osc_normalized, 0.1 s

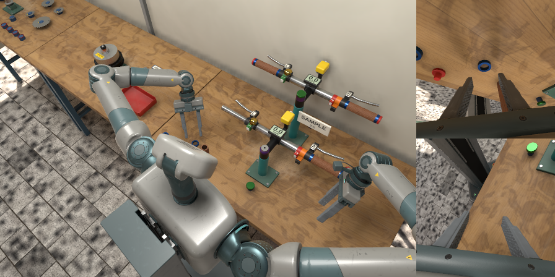R 412 -252 171, -47 19 -86, 83 43 -36, 71. L 359 390 65, -33 -43 -84, 79 -61 0, 55. Base. Camera -108 -372 1279, 34 47 -82, 73 -68 -9

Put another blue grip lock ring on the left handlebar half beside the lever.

[0.000, 0.000, 0.000, 0.000, 0.000, 0.000, -0.11, -0.014, -0.015, -0.062, 0.000, 0.000, 0.000, 0.13, 0.000, 0.000, 0.000]
